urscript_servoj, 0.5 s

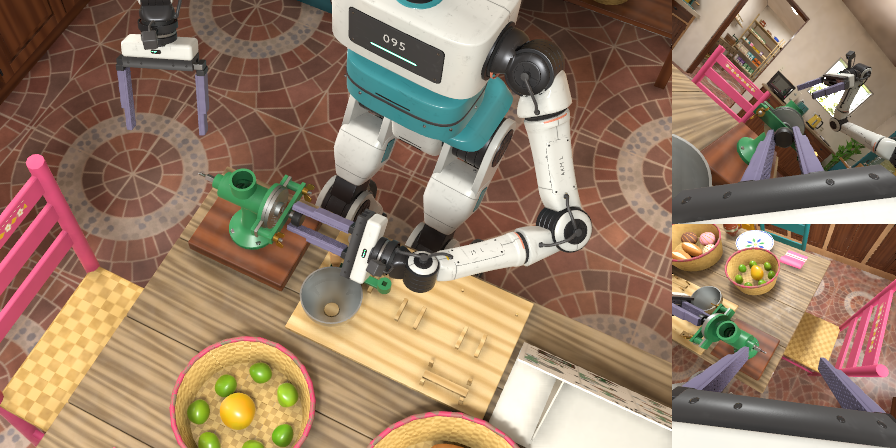R joints 63 61 -26 114 -94 102 18, 477 -293 279, 43 25 -87, 44 -90 -5, 128. L joints 30 37 -42 99 -52 46 -26, 458 -15 164, 10 -99 -2, -60 -8 80, 33. Torso joints 316. Base. Camera 1127 525 1664, -41 -27 -87, -55 84 -1
servoj([1.1035, 1.0680, -0.4601, 1.9845, -1.6416, 1.7855, 0.3116]) # right
rq_move(0) # right
servoj([0.5178, 0.6503, -0.7344, 1.7315, -0.9059, 0.8001, -0.4558]) # left
rq_move(190) # left
set_torso([0.316])
set_base([0.000, 0.000, 0.0000])

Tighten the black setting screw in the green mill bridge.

servoj([0.4163, 0.5353, -0.5509, 1.7303, -1.0968, 0.9248, -1.4629]) # left
rq_move(253) # left
set_base([0.000, 0.000, 0.0001])
